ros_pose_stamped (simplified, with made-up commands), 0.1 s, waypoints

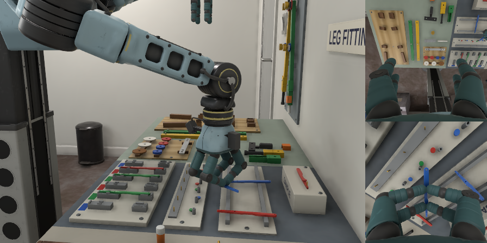R 497 -288 24, 1 0 -100, 68 74 0, 0, tips 19 -7 109, 19 8 109, -19 8 109, -19 -7 110. L 434 125 382, 0 0 -100, 0 -100 0, 112, tips 19 66 131, 19 -66 131, -19 -66 131, -19 66 131. Base. Camera 515 -957 316, -13 97 -23, 99 13 -1
right_pose: {position: {x: 0.4970, y: -0.2879, z: 0.0238}, orientation: {x: 0.363, y: 0.932, z: -0.001, w: 0.003}}
right_gripper: {position: 0.0000}
right_thumb: {thumb_x: 0.0186, thumb_y: -0.0068, thumb_z: 0.1092}
right_index: {index_x: 0.0186, index_y: 0.0078, index_z: 0.1092}
right_middle: {middle_x: -0.0186, middle_y: 0.0076, middle_z: 0.1095}
right_ring: {ring_x: -0.0186, ring_y: -0.0068, ring_z: 0.1095}
left_pose: {position: {x: 0.4337, y: 0.1249, z: 0.3819}, orientation: {x: -1.000, y: 0.000, z: 0.001, w: 0.000}}
left_gripper: {position: 0.1117}
left_thumb: {thumb_x: 0.0186, thumb_y: 0.0661, thumb_z: 0.1310}
left_index: {index_x: 0.0186, index_y: -0.0661, index_z: 0.1310}
left_middle: {middle_x: -0.0186, middle_y: -0.0661, middle_z: 0.1310}
left_ring: {ring_x: -0.0186, ring_y: 0.0661, ring_z: 0.1310}
base: {forward: 0.0000, left: 0.0000, turn_left: 0.000}

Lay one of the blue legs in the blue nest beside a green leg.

right_pose: {position: {x: 0.4202, y: -0.3181, z: 0.0238}, orientation: {x: 0.757, y: 0.653, z: -0.002, w: 0.000}}
right_thumb: {thumb_x: 0.0186, thumb_y: -0.0008, thumb_z: 0.1045}
right_index: {index_x: 0.0186, index_y: -0.0011, index_z: 0.1015}
right_middle: {middle_x: -0.0186, middle_y: -0.0013, middle_z: 0.1017}
right_ring: {ring_x: -0.0186, ring_y: 0.0022, ring_z: 0.1018}
left_pose: {position: {x: 0.4341, y: 0.1249, z: 0.3817}, orientation: {x: -1.000, y: 0.000, z: 0.000, w: 0.001}}
base: {forward: 0.0001, left: 0.0000, turn_left: 0.000}
